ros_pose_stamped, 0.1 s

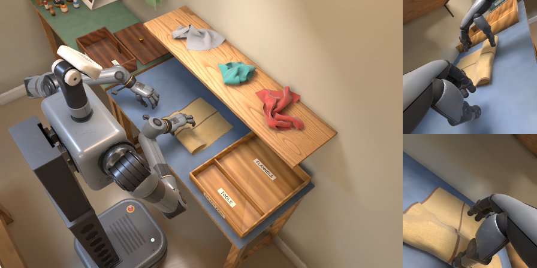R 470 48 913, 32 3 -95, 95 -2 32, 84, tips 17 -4 124, 28 97 125, 6 97 125, -17 97 121. L 429 254 902, 15 -22 -96, -55 79 -27, 26, tips 17 -25 123, 25 -68 125, 6 -68 125, -14 -68 121. Base. Camera -111 -728 2259, 39 42 -82, 78 -62 5
right_pose: {position: {x: 0.4703, y: 0.0482, z: 0.9128}, orientation: {x: 0.703, y: 0.692, z: 0.125, w: 0.101}}
right_gripper: {position: 0.0839}
right_thumb: {thumb_x: 0.0167, thumb_y: -0.0035, thumb_z: 0.1236}
right_index: {index_x: 0.0282, index_y: 0.0969, index_z: 0.1251}
right_middle: {middle_x: 0.0056, middle_y: 0.0969, middle_z: 0.1246}
right_ring: {ring_x: -0.0171, ring_y: 0.0970, ring_z: 0.1211}
left_pose: {position: {x: 0.4289, y: 0.2538, z: 0.9017}, orientation: {x: -0.295, y: 0.946, z: -0.130, w: 0.038}}
left_gripper: {position: 0.0261}
left_thumb: {thumb_x: 0.0173, thumb_y: -0.0254, thumb_z: 0.1233}
left_index: {index_x: 0.0254, index_y: -0.0681, index_z: 0.1248}
left_middle: {middle_x: 0.0056, middle_y: -0.0678, middle_z: 0.1247}
left_ring: {ring_x: -0.0145, ring_y: -0.0680, ring_z: 0.1208}
base: {forward: 0.0000, left: 0.0000, turn_left: 0.000}

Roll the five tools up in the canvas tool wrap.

right_pose: {position: {x: 0.4737, y: 0.0506, z: 0.9053}, orientation: {x: 0.709, y: 0.696, z: 0.094, w: 0.068}}
right_thumb: {thumb_x: 0.0169, thumb_y: -0.0034, thumb_z: 0.1236}
right_index: {index_x: 0.0287, index_y: 0.0970, index_z: 0.1250}
right_middle: {middle_x: 0.0056, middle_y: 0.0975, middle_z: 0.1245}
right_ring: {ring_x: -0.0166, ring_y: 0.0968, ring_z: 0.1210}
left_pose: {position: {x: 0.4294, y: 0.2537, z: 0.9019}, orientation: {x: -0.295, y: 0.946, z: -0.129, w: 0.038}}
left_gripper: {position: 0.0264}
left_thumb: {thumb_x: 0.0172, thumb_y: -0.0255, thumb_z: 0.1233}
left_index: {index_x: 0.0253, index_y: -0.0681, index_z: 0.1248}
left_middle: {middle_x: 0.0056, middle_y: -0.0683, middle_z: 0.1246}
left_ring: {ring_x: -0.0145, ring_y: -0.0681, ring_z: 0.1208}
